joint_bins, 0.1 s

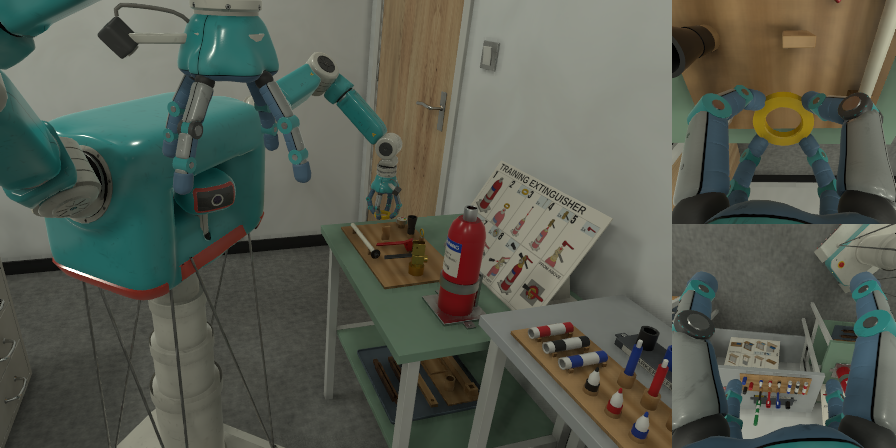R joints 136 76 -99 76 -56 115 119, 421 -370 538, 0 0 -100, 0 100 0, 126, tips 0 -73 123, 72 0 123, 0 72 123, -72 0 123. L joints 54 108 -92 99 -76 48 -98, 285 624 71, -1 1 -100, -10 -100 -1, 45, tips 0 29 123, 30 0 123, 0 -30 123, -29 0 123. Torso joints 393. Base. Camera 682 -753 683, -34 84 -42, 92 39 4

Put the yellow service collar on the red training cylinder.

128 128 128 128 128 128 128 255 128 128 128 128 128 128 128 128 128 128 128 128 134 129 136 133 126 140 134 61 128 128 128 128 128 128 128 128 128 128 128 128 128 128 128 128
